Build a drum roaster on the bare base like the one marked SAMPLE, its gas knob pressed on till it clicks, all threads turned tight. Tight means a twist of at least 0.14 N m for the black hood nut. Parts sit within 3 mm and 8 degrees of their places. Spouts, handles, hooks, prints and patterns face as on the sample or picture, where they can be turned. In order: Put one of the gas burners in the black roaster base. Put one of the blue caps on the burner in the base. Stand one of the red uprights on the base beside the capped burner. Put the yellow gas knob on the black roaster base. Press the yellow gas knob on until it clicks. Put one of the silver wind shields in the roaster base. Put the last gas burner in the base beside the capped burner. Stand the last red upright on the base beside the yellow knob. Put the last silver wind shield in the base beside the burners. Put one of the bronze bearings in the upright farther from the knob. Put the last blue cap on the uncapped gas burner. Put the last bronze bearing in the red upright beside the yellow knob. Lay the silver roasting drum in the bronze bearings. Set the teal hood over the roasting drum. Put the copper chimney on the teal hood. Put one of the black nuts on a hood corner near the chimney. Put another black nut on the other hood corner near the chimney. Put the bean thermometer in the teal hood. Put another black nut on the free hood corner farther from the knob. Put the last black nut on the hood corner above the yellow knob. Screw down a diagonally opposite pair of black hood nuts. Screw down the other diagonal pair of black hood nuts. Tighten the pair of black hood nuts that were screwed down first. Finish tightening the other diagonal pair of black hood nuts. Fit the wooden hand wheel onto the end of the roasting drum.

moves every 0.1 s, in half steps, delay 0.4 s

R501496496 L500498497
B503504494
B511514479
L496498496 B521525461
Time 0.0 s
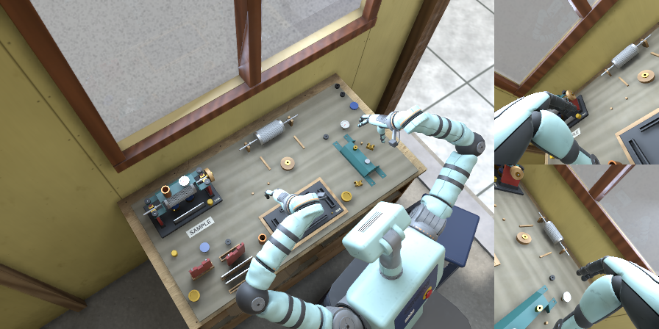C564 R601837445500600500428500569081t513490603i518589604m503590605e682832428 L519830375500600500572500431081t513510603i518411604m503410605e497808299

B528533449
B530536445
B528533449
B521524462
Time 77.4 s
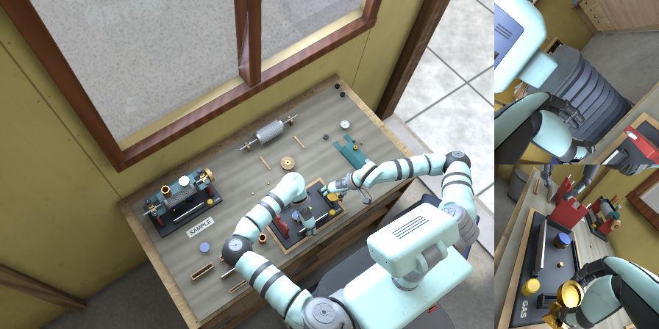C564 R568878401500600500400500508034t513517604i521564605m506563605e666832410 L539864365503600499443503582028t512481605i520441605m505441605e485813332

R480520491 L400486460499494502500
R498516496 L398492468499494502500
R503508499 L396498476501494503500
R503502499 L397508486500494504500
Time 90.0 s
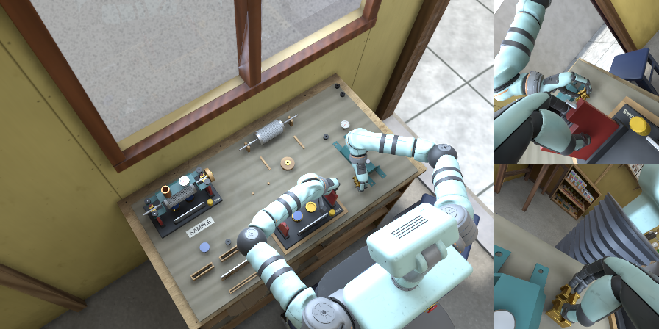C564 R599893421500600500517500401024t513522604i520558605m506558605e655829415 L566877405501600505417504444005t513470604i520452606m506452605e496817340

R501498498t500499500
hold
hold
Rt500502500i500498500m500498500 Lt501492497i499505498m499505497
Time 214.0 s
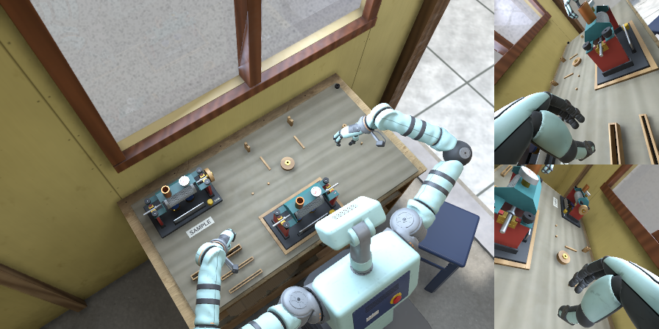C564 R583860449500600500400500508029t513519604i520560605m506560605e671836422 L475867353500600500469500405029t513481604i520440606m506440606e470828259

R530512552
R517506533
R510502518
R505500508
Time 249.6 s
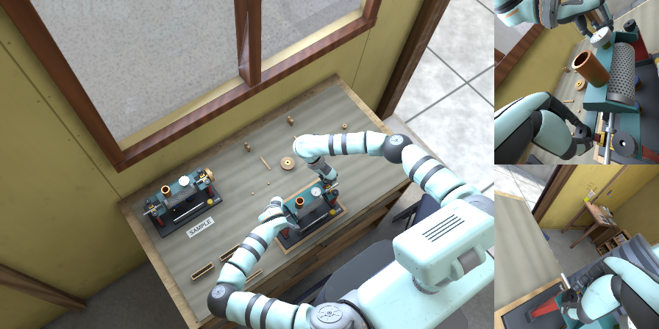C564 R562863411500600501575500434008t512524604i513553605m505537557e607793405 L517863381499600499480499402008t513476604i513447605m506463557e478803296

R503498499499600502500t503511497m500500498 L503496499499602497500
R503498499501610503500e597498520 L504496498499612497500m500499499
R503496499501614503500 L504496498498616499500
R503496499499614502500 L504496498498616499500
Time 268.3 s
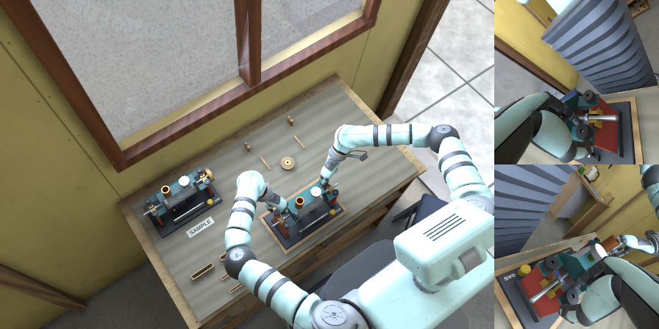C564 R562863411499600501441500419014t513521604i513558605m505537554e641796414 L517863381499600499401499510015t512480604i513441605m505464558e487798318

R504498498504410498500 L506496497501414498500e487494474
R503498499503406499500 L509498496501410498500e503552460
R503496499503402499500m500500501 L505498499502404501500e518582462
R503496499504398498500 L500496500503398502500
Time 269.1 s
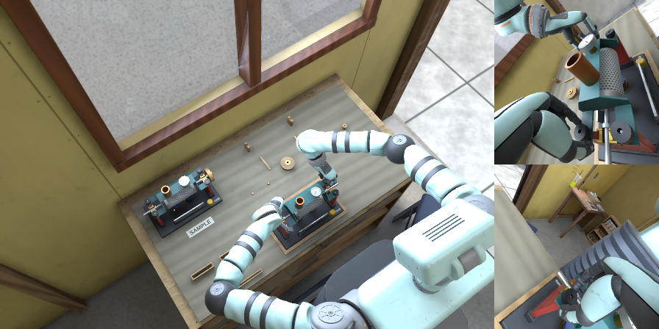C564 R562863411499600499576500435015t513520604i513559605m505536562e609796406 L517863381500600498480498402015t512480604i513441605m505464562e477801296

R503498499500488500500 L503498499
hold
hold
hold
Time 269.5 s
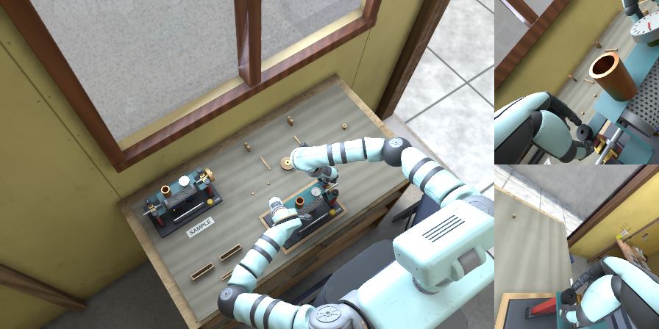C564 R563863411500600500600500492015t513520604i513559605m505536562e607796404 L517863381501600500542500409015t512480604i513441605m505464562e485814298

R501496498
Rt500504500i500495500 Lt501496500i500504500
R503498499500496500500 L503498499499496502500
R503500499500494500500t500504500i500495500 L503500499499494502500t501496500i500504500
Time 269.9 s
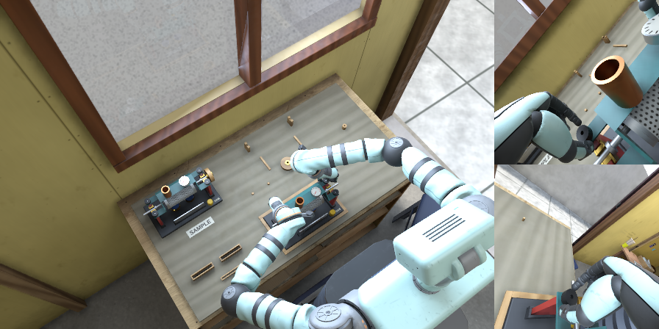C564 R563863411500600500600500498015t513520604i513559605m505536562e607797404 L517863381500600500547500412015t512480604i513441605m505464562e486815298

R501498498500494500500t500502500i500495500 L503498499500494500500t500501500i500504500
Rt500499500i500498500 L501498498i500504500
R503498499500502500500t500504499i501495499m500500499 L501498498500500500500i500504500
R503498499500504500500t500508498i501492497m500500498 L501498498500504500500t501500500i500501500
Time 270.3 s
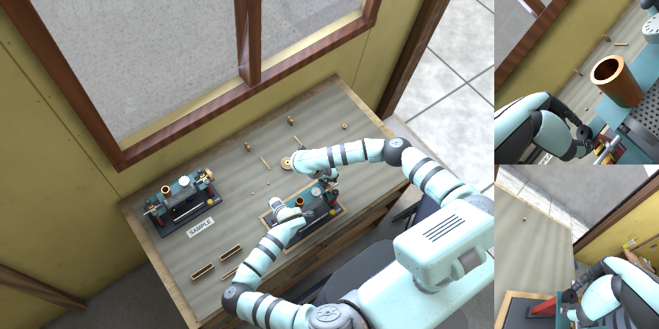C564 R563863411500600500600500500011t513522604i513556605m505536562e607797404 L517863381500600500549500413012t512478604i513444605m505464562e486815299

R501496498500506500500t501511497i502490497m500500497 L503498499500506500500t501495499i501504499
R501496498502516501500t501511497m500500497 L503496499500516500500t501491498i501507497m500500498
R501496498502536501500i502490497m500500497 L502496497500536500500t500494499i500504499m500500497
R501496498500562500500m500500497 L502498497500562500500i500504499
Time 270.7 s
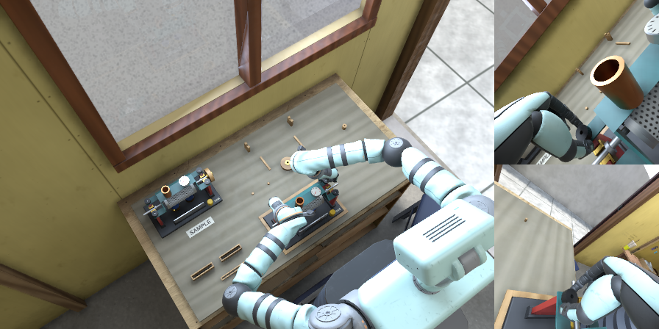C564 R563863411500600500600500500010t513523604i513554606m505536562e607797404 L517863381500600500550500413012t512480604i513447605m505464562e487816299

R502498497499590502500t501506499i500493498 L504498498498590499500t500495499i501505499m500500497
R502496497499604502500t502504500i500495499m500500497 L504498498498606499500t500495499i501507498m500500497
R503496499500600500500i500496499 L502496497499602497500t500494499i501509498e470414524
R504498500500594500500t502506499i500495499m500501498 L501496498499594497500t500493499i502510497m500500497
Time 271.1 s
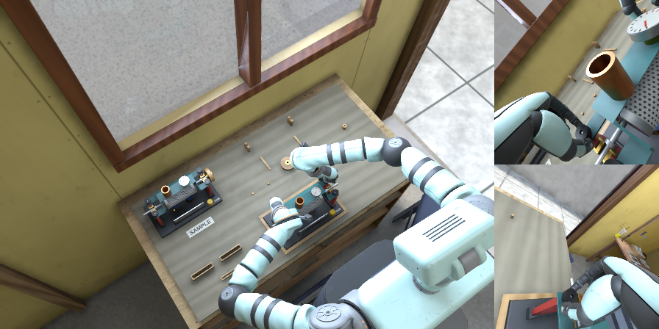C564 R562863411500600501598500480008t512524604i514553605m505536558e606796404 L517863381499600500531500405009t513477604i513447605m505464560e484813297

R503496499499592502500t502507498i500494498 L497496501500590500500t500492498i502511497
R503496499499594502500t502508498i501493498m500501499e566502525 L499496502500592500500t500490497i502511496m500500497
R503498499501600503500t502509498i501492498 L503496499499600497500t499490497
R503498499501606503500t502511497i501491497m500500499 L504496498499608497500m500499498
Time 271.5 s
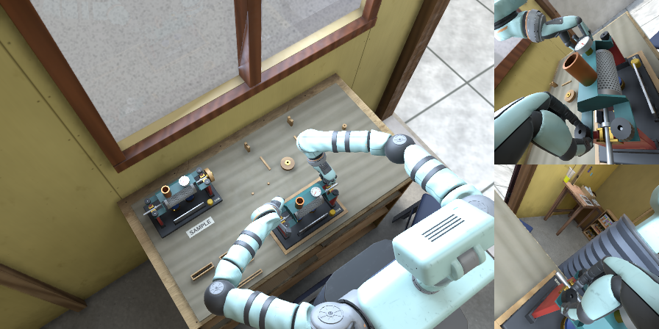C564 R562863411501600501558500418009t512523605i513553605m506536555e610795406 L517864381499600499457499410008t513476604i513447605m506464557e476798298

R503496499499612502500t503512497i502490497m500500499 L503494499499614497500
R503498499499614502500e597492509 L503494499498616499500
R503498499501612503500m500500499 L504496498498614499500
R504498498502608501500i501490497 L504496498499608502500
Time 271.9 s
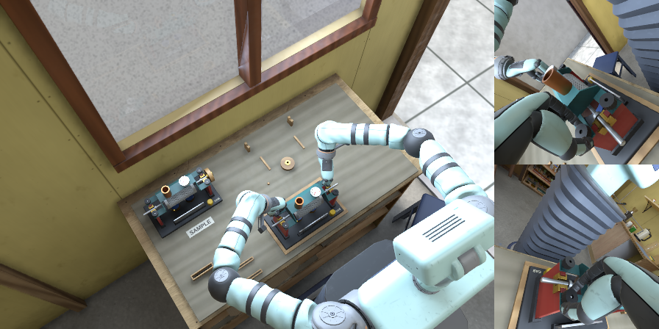C564 R562863411501600501486501401009t512524604i513553605m506538554e624796411 L517864381499600500408499461008t514476604i513448605m506463554e479796306

R504498498502602501500 L501496498499604502500
R501498494501590503500e533494499 L499494497499594502500
R499498490501584503500e537552480 L499494497499588502500
R500498493502592501500e530582469 L499494497499594502500
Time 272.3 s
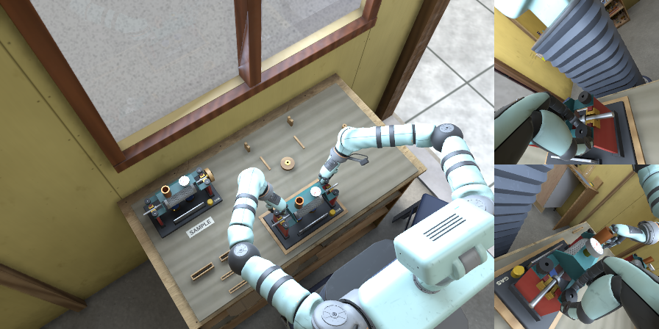C564 R562863411501600501416502446008t513525604i514553605m506537553e645794414 L517864381501600500410500544008t514476604i513447605m506463553e491798323

R502498497502604501500 L499494497499606502500e536490526
R501496498503598502500 L499494497499598502500t498492498
R499496497503578502500 L499494497499578502500
R499496497504548500500 L498494499502548501500
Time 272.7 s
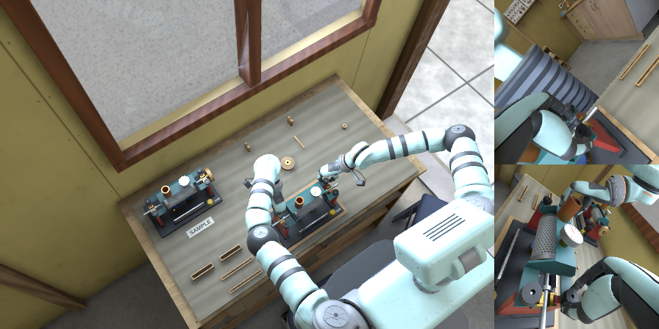C564 R562863411501600499401501513008t512525604i513553605m506537553e654794413 L517864381501600500460500592008t514476604i513447605m506463553e504797335

L498496499502520501500
R499496497503504499500 L499496497
Rt503507498i501493498
Rt503504499i500496499m500500501
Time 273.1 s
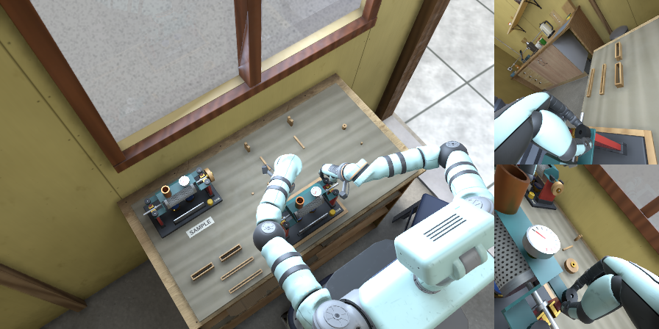C564 R563863411499600499429500571008t513525604i513553605m506537553e653809407 L517863381500600500524500597009t512476604i513447605m506463553e508796338

Rt501502499i500498499 L499494497500500500500t501495499i501507498
R499496497500504500500t499501500i500499500m500500499 L499494497500504500500t500499500i500501500
R499496497500494500500t499500500i500501500m500500499 L499496497500494500500t500501500i500499500
R499498497500472500500t499499500i500501500 L499496497500472500500t500502500i500498500
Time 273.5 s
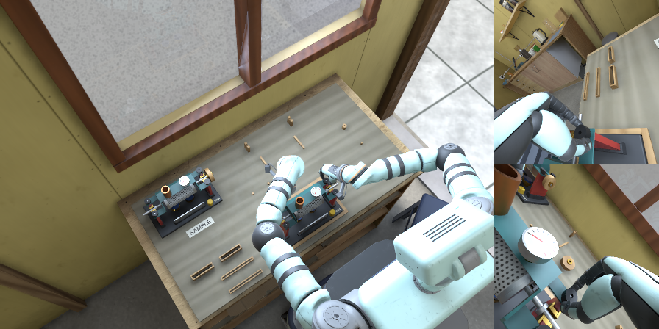C564 R563863411500600500433500574008t513524604i513553605m506537553e652811406 L517864381500600500528500596009t511476604i513447605m506463553e508796337

R499498497501444498500t500498500i500502500 L501496498500446500500t500502500i500498500
R500498496501418498500t500498500i500503500 L501496498500420500500t500503500i500498500
R502498497498404499500t500497500i500503500 L501496498500406500500t500502500i500498500
R501496498497404501500m500500501 L499498497500406500500t500501500
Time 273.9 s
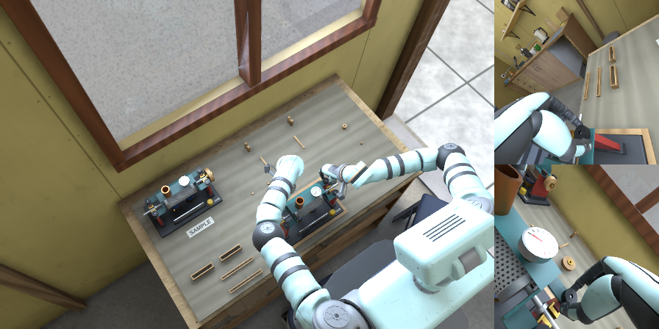C564 R562863411500600500429500571011t513523605i513555605m506537553e652811406 L517863381500600500524500597011t511477604i513446605m506463553e508796338

R498494499499408502500m500500502 L499498495503408499500
R497494501500412500500m500499504 L499498495503410499500e446500461
R498494499500410500500i500501500m500500505 L500496496501412498500
R500494496499404502500m500499506 L500498496501406498500t501500500i500499500m500501504
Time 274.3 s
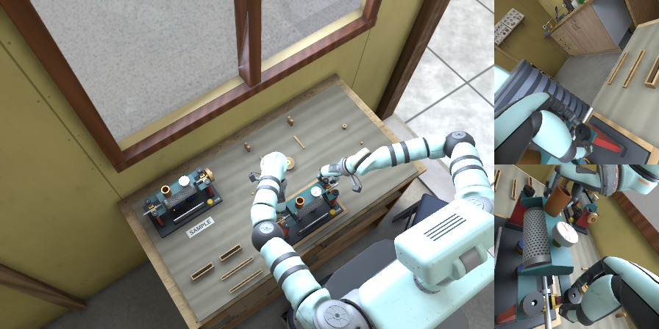C564 R563864411501600500401501516015t513520605i513558605m506537553e656800411 L517863381499600499463500593014t511480604i513443605m506463553e507795337

R500496493497398501500m500500505 L501498498500400500500t501501500m500501506
R499496495498396499500m500500504 L499498497500398500500m500501506e439500427
R500494496500396500500 L499498497503398499500t501501500i500499500m500500505
R500496496500394500500 L500498496503398499500m500500504
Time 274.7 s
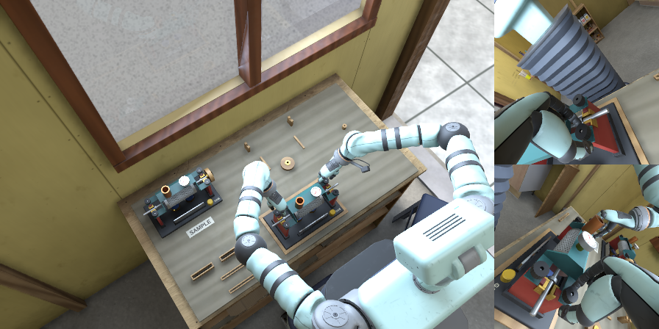C564 R563864411501600501413501450016t513519605i513559605m506537557e649793414 L517863381500600500412500548015t511480604i513443605m506463553e496796329

R500496496501396498500 L500496496502398501500m500500502
R502496497503404499500 L500498496502406501500m500500502e470458464
R503496499503414499500 L502496497503416499500
R504498500504416498500 L508496495503420499500e491496481
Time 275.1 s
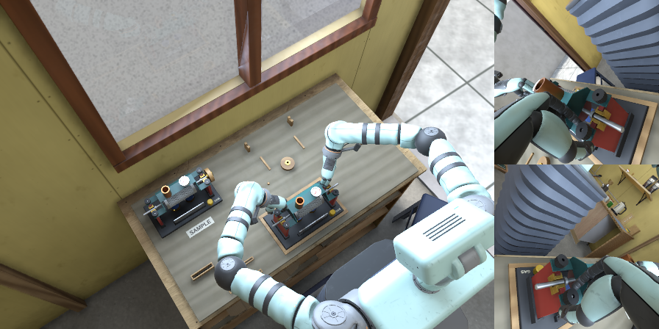C564 R563863411499600500475500403016t513519605i513559605m506537562e634797413 L517863382499600499404499472015t512480604i513441605m506464560e483796313

R504498500504414498500 L511498497501418498500e501562459
R503496499503410499500 L503496499502412501500e513586461
R501496498503404499500 L497496501502404501500
R501496498503402499500 L499496502503400502500
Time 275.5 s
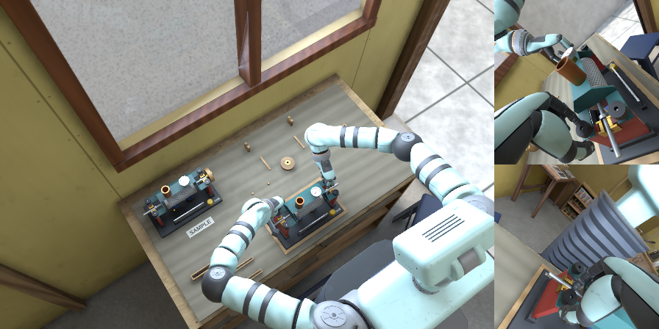C564 R562863411499600499544500410016t513519605i513559605m506537562e616796408 L517863381499600499444498417016t512480604i513441605m506464562e476787304

R503498499503418499500 L499496502502414504500
R504498500501440498500 L502496501501438503500
R503498499501468498500 L503498499501466503500
L503498499501488503500
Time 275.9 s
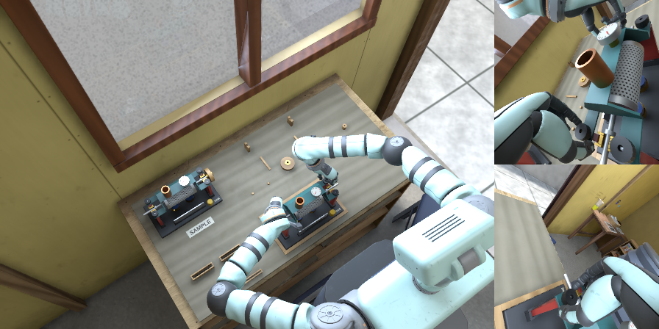C564 R562863411499600500592501460016t513519605i513559605m506537562e607796405 L517863381501600499509499400016t512480604i513441605m506464562e478802297

R501498498502498501500
hold
hold
hold
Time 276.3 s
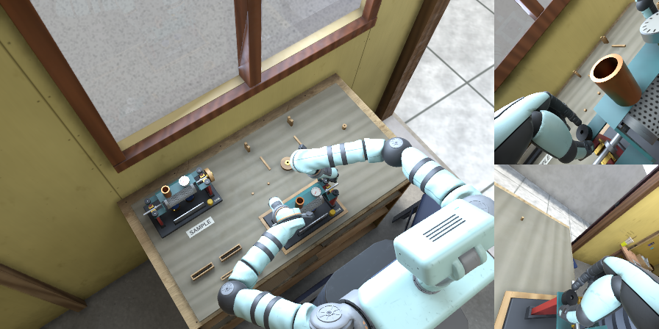C564 R563863411500600500600500497016t513519605i513559605m506537562e607797404 L517863381500600500547500412016t512480604i513441605m506464562e484811300

hold
R504496500
hold
R503498499
hold
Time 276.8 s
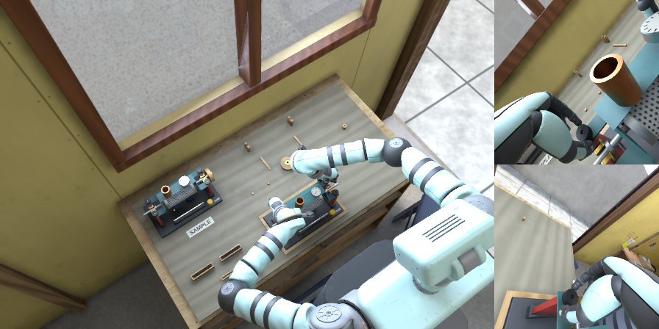C564 R562863411500600501600500498016t513519605i513559605m506537562e607797404 L517863381500600500547500412016t512480604i513441605m506464562e484811300

hold
R504496498500498500500t500503500i500498500 L501498498498496499500t500499500i500502500
R502498497500494500500t500505500i500495500 L501498498498494499500t500496500i500505500
R501498498500494500500t500505500 L503498499500494500500
R501496498500494500500t500501500i500495500 L503496499500494500500i500505500
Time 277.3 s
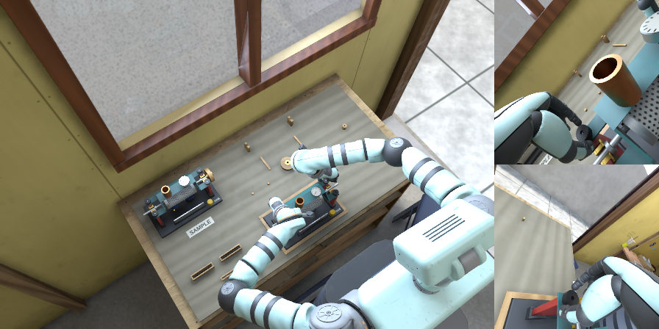C564 R563863411500600501600500497016t513519605i513559605m506537562e607797404 L517863381500600500547500412016t512480604i513441605m506464562e484811300

R503496499500498500500t500499500i500495500 L501496498500498500500t500502500i500505500
R503498499500504500500t500501500i500498500 L501498498500504500500i500505500
R503498499500506500500t500506499i500496499 L503498499500506500500t501499500i500501500
R501496498500510500500t501512497i501493497m500500498 L503496499500510500500t501494499i501505498m500500499
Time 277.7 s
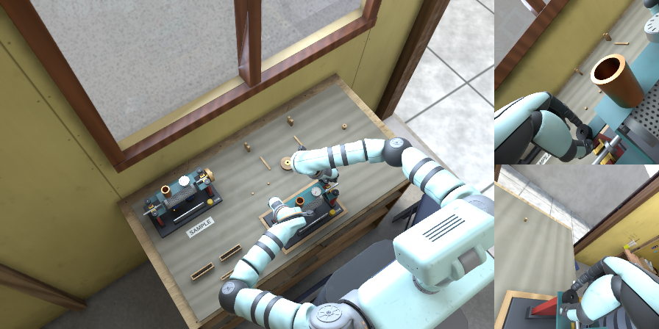C564 R563863411500600500600500500012t513522605i513556605m506537562e607797404 L517863381500600500550500413012t512478604i513444605m506464562e485812301

R501496498500528500500t501514496i502489496m500500497 L502496497500528500500t501492499i501506498m500500497e482476492
R502498497500552500500 L502498497500552500500t501495499i501505498
R504496498500580500500i502489497m500500497 L502498497500580500500t500495499i501506498m500500497
R504496498499600502500m500500497 L504498498498602499500t499494499i501508498m500500497
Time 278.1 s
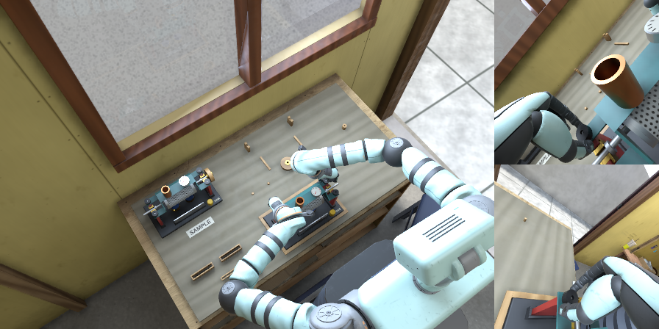C564 R563863411500600500600500499011t513522605i513554606m506537562e607797404 L517863381500600499549499413012t512480604i513447606m506464562e485812300

R502496497499598502500 L504498498499600497500t499494499i502509498e472418516
R503496499500586500500t503512497m500500497 L504496498501586498500t499492498i502510497m500500497
R503496499500580500500t502508498i500493498 L501496498501580498500t500491498i502511497
R504496498500580500500t503505499i500495499m500500498 L498496499500580500500i501512496m500500497
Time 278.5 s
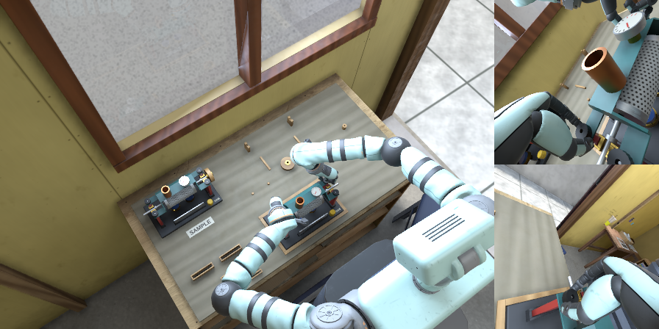C564 R563863411501600500592500461008t512524604i514553605m506537559e606796404 L517864381500600499512499401009t514477604i513447605m506464560e479804298

R503496499500580500500t503506499 L500496500500580500500t501491498
R503496499501586503500t503509498i501493498m500501499e570502523 L504496498499588497500m500500498
R503498499501600503500t503510497i501491497 L504496498499602497500t499490497m500499498
R503498499499608502500t502511497i501489496m500501499 L504496498500612500500
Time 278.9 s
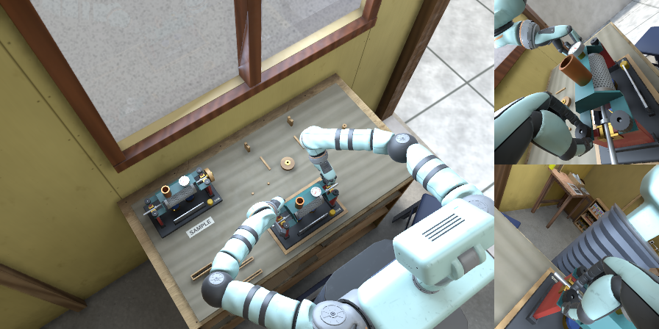C564 R562863411501600500546500411008t512524604i514553605m506537555e613796407 L517864381500600499446499416008t513476604i513447605m506464556e475789303

R504498500499614502500t502511497i501488496 L504496498500616500500
R504498500502612501500m500500499e591484507 L504496498500614500500
R503496499502608501500 L501496498500610500500
R503498499502604501500 L499496497499604502500
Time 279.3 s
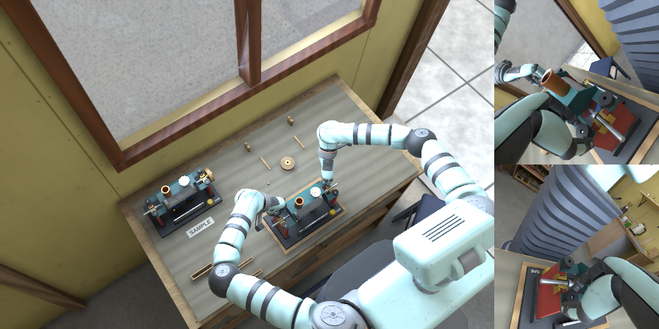C564 R562863411501600501480501402008t513524604i513553605m506538554e629797412 L517864381500600499405500468008t514477604i513448605m506463554e481795310

R502498497502594501500 L498494496501594503500
R500498493501584503500e533528487 L497496498501586503500
R501498494501584503500e535582468 L498496499501588503500
R504498498502600501500 L499494497500600504500
